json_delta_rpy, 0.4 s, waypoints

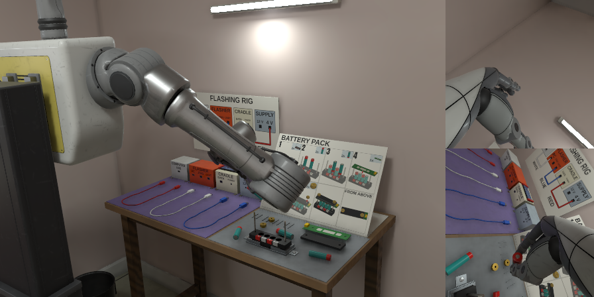R 528 -243 161, 16 -21 -96, 79 61 0, 4, tips 16 36 134, 19 65 135, 7 48 68, -11 46 60. L 514 351 608, 81 -56 17, -47 -80 -36, 104, tips 9 10 133, 25 -112 135, 7 -113 135, -11 -113 131. Base. Camera -581 -920 662, 79 56 -27, 56 -82 -6

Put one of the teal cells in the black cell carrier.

{"right": {"position": {"x": -19.0, "y": -26.5, "z": 23.7}, "rotation": {"roll": 16.0, "pitch": 12.2, "yaw": -16.7}, "grip": 0.00, "thumb": {"thumb_x": 1.5, "thumb_y": 11.9, "thumb_z": -3.9}, "index": {"index_x": -0.7, "index_y": -12.0, "index_z": -4.2}, "middle": {"middle_x": 0.0, "middle_y": -0.5, "middle_z": 0.4}, "ring": {"ring_x": 0.0, "ring_y": -0.5, "ring_z": 0.2}}, "left": {"position": {"x": 0.1, "y": -0.2, "z": -0.1}, "rotation": {"roll": 0.1, "pitch": 0.0, "yaw": 0.0}}, "base": {"forward": 0.1, "left": 0.2, "turn_left": 0.0}}
